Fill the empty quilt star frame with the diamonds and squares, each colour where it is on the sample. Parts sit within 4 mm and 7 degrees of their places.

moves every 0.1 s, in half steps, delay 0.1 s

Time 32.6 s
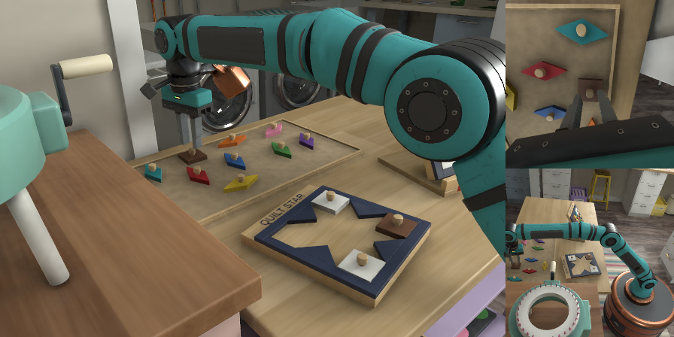C527 R465596464500600500422500563029

R502528500
hold
R502506500
hold
R502500500500500500471
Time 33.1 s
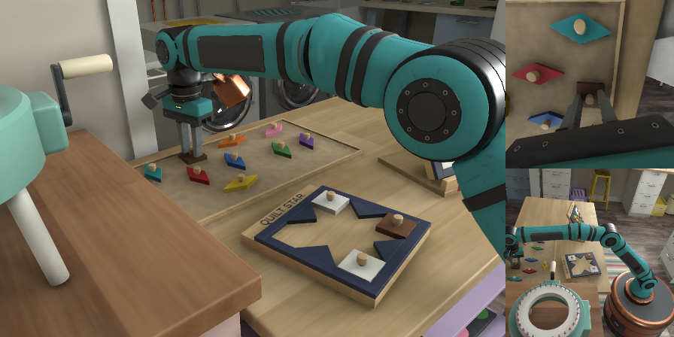C527 R465600464500600500422500563029

hold
hold
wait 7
R504472499
R507446494
R520426473
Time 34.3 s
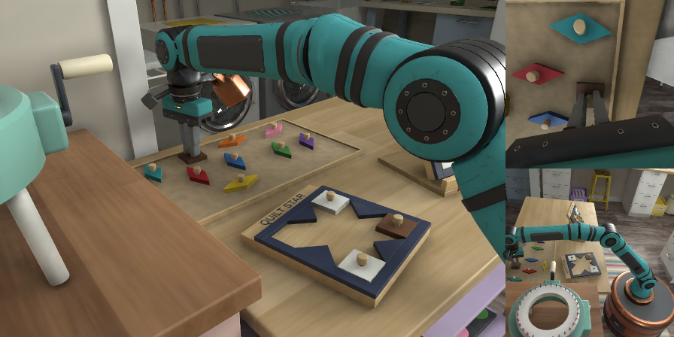C527 R465598464500600500422500563014

R538428444
R557448412
R571470392
R577490383500502500500
R580498380
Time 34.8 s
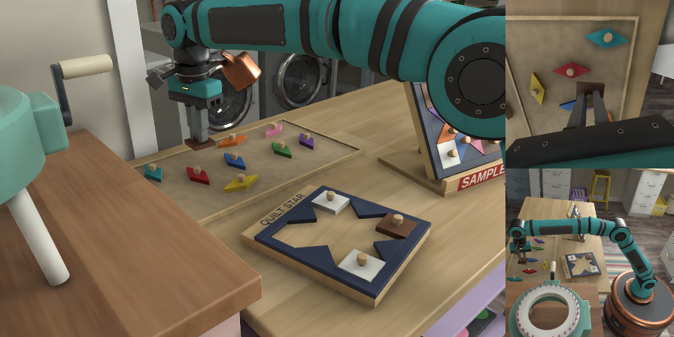C527 R473586452500600500422500563014

R580500378
R580500378
R580498378
R580498380
R580498380
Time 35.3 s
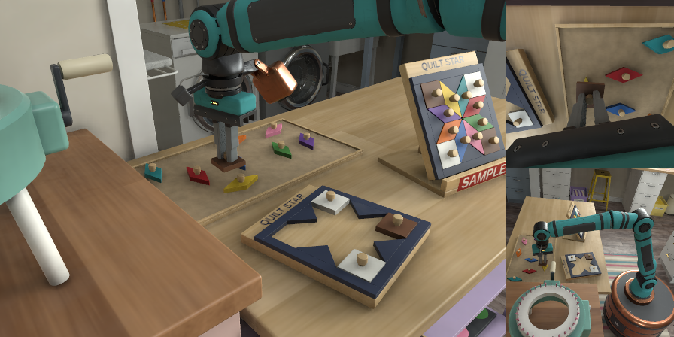C527 R489586426500600500423499564014

R580500378
R580500378500502500500
R580500380
R577502385
R569506395
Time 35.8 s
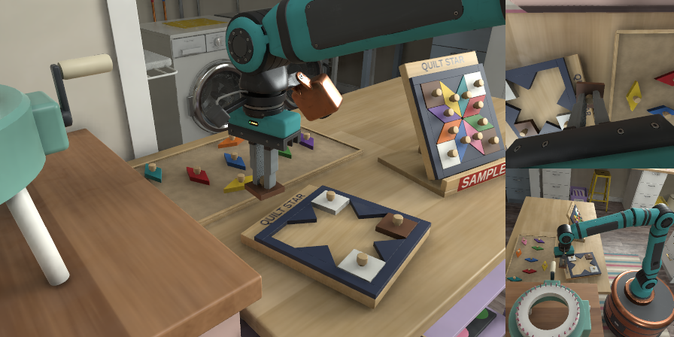C527 R506586400499600501423499564014

R554514417498500499500
R537520442
R522520470
hold
hold
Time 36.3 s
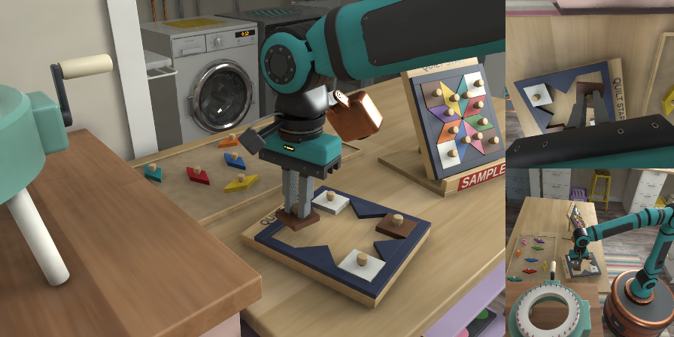C527 R517589384500600500423500564014

hold
hold
R500516498
R500532498
R500540498
R500532500500498500500
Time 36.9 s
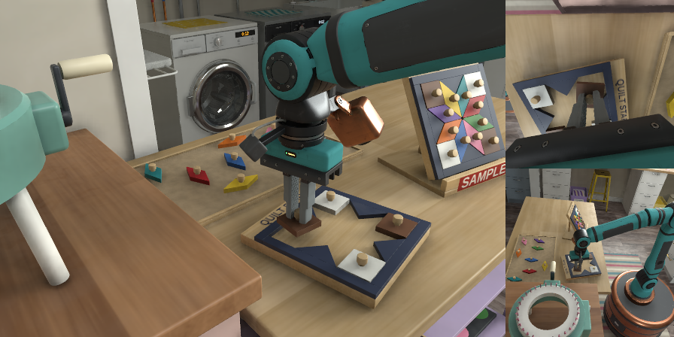C527 R517591383500600500423500564014

R496520499500486502500
R491512498500470502500
R487506497500458500500
R485504497502458500500
R489504498500470500500
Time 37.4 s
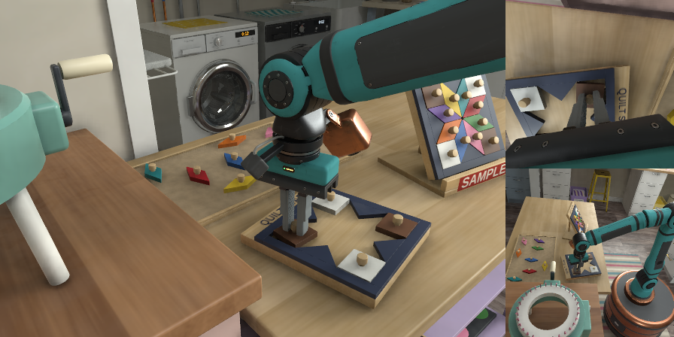C527 R515596383500600500413500550014

hold
R500504498
hold
hold
hold
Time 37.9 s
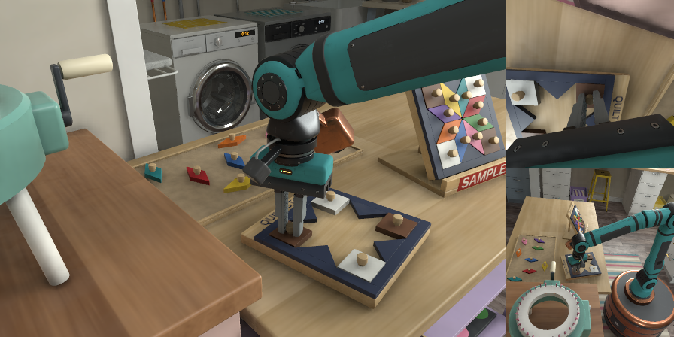C527 R514597383500600500409500541014

R500500498500500500516
hold
hold
R502502500
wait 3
R500476502
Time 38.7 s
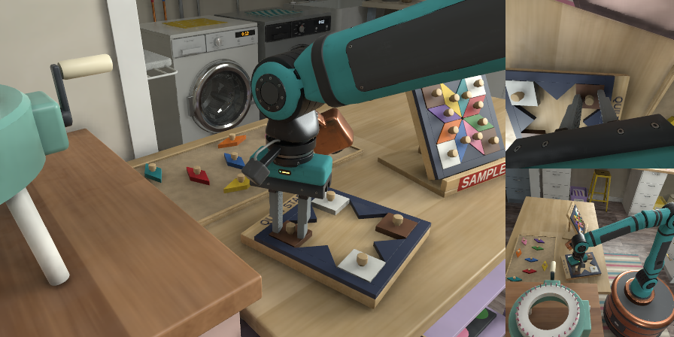C527 R513597383500600500409500541030

R494452508500502502500
R470444530500506502500
R443456553500510500500
R417478575500512500500
R406490587500512500500
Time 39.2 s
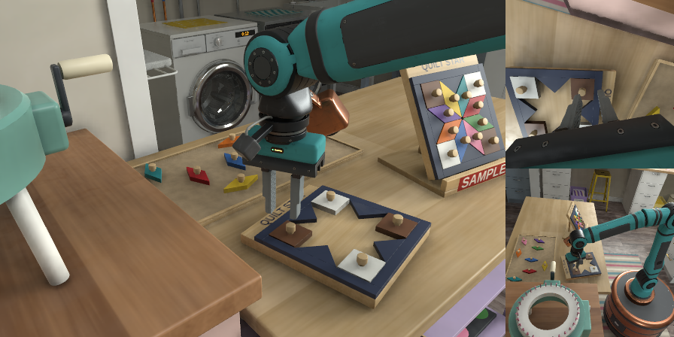C527 R507588389500600500411500545030

R404498589500512500500
R403500591500512500500
R403502591500512502500
R403500591500512502500
R403500591502512501500
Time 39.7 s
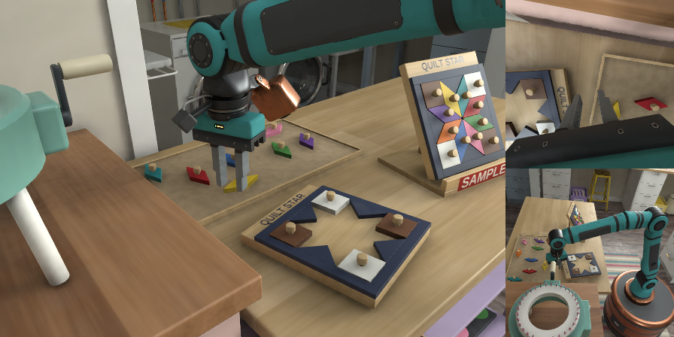C527 R488588407500600499414501552030

R403500591502512501500
R403502591500512502500
R403502591500512502500
R403502591500512502500
R404502589500512502500
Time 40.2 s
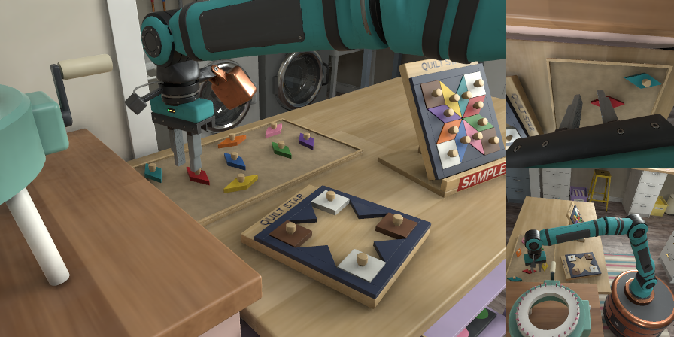C527 R467587426500600500419500559030

R410508586500512500500
R418516577500512500500
R441530555500510500500
R467538533500508502500
R489530513
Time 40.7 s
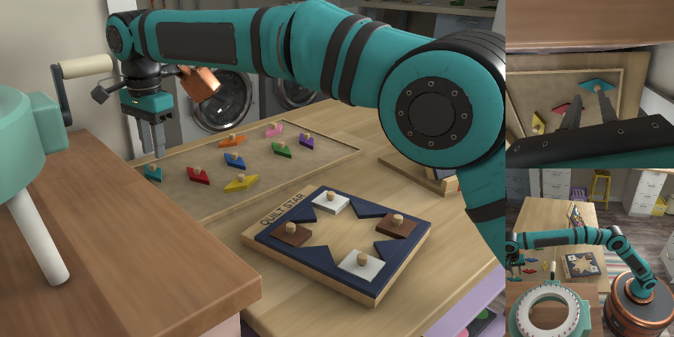C527 R448590444500600500425501566030

hold
R500506500
hold
hold
hold
R504514499
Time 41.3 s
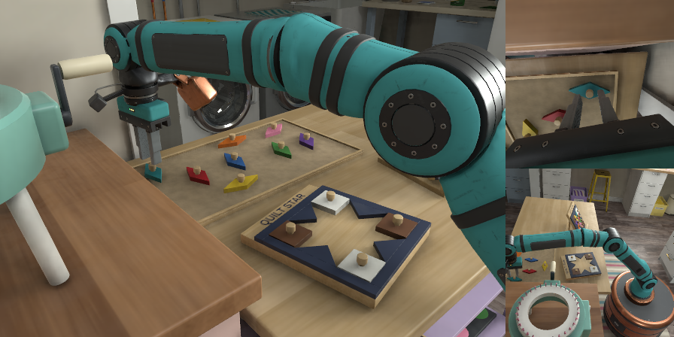C527 R446594446500600500426500567030

R503528497
R504534499
R502528500
R504516499
hold
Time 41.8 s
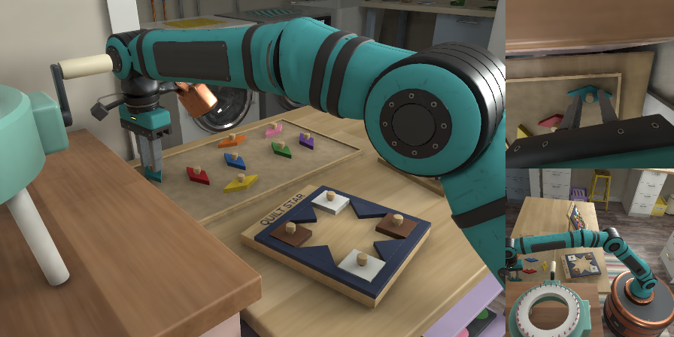C527 R447599446500600500426500567030

hold
R502500500502500500471
R502500500
hold
hold
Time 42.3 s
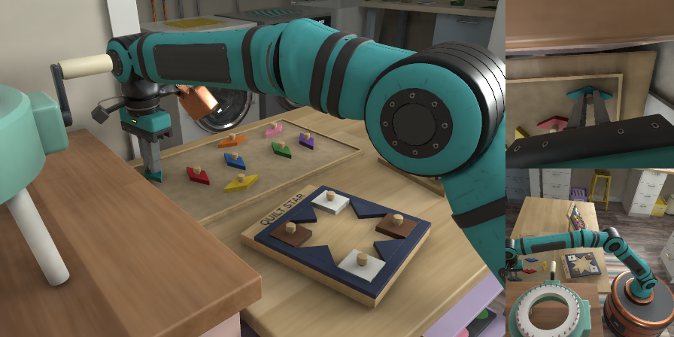C527 R447600446500600501426499567014

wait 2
R501476498
R505450497
R523428486500502500500
R549428472
R577446455498504500500
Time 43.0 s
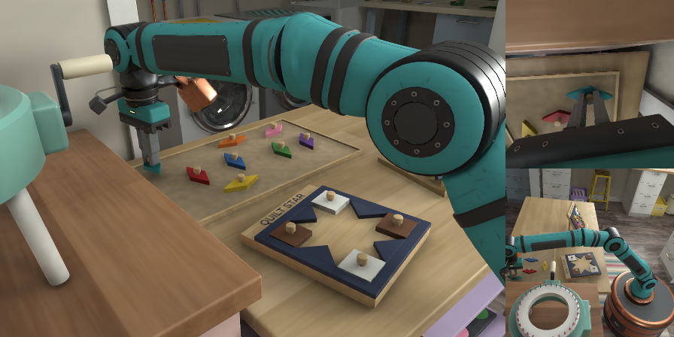C527 R447593445500600501426500568014

R599468441
R612486434500504500500
R615496431
R615498431500504500500
R615500431
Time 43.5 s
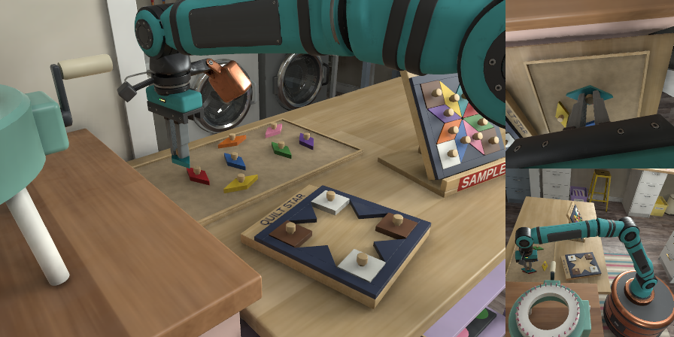C527 R467586433499600500428499569014

R615500431
R615498431500502498500
R615498431500504498500
R615498431
R615500431
